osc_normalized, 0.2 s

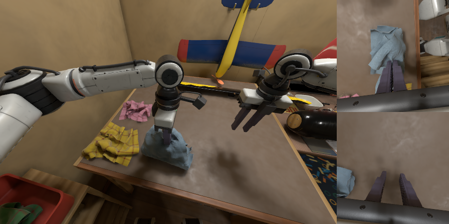R 434 -294 925, 1 5 -100, -19 -98 -5, 35. L 375 4 923, -9 2 -100, -98 20 10, 3. Base. Head 0 45. Camera 151 0 1296, 71 0 -71, 0 -100 0

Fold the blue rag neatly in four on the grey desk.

[0.000, 0.000, 0.000, 0.000, 0.000, 0.000, 0.45, 0.036, 0.090, 0.172, 0.003, -0.013, 0.026, 1.00, 0.000, 0.000, 0.000, 0.000, 0.000]
